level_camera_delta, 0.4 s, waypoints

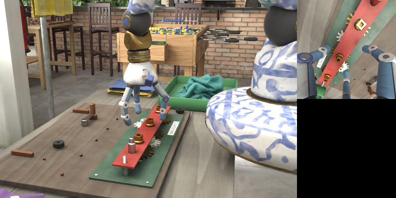R -15 302 815, 6 100 -2, -97 6 25, 90, tips 0 -54 147, 46 26 147, -46 27 147. Base. Camera 397, 0 30 95, 100 0 0

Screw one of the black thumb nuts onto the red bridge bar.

R462498493500489501474t500515500i488493500m512493500
